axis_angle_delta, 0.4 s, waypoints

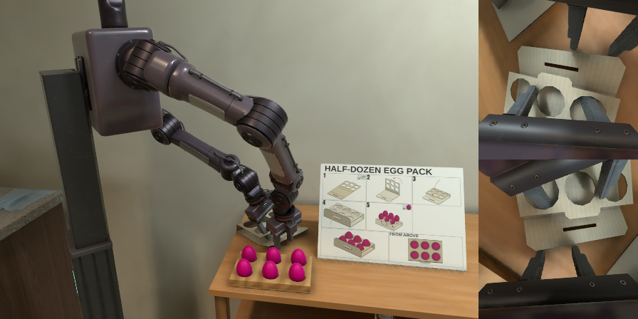R 453 -219 26, 18 29 -94, 97 8 21, 45. L 477 -129 30, 42 -17 -89, -90 -23 -38, 73. Base. Camera -199 -1147 677, 45 84 -31, 87 -49 -5

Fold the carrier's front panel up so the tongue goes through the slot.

right position: 0.0 0.9 0.8; rotation: 0.95 -0.29 -0.11 6.4
left position: 0.0 0.0 -1.1; rotation: -0.14 -0.85 0.51 1.3; gripper: 7.4
base: 0.0 0.0 0.0
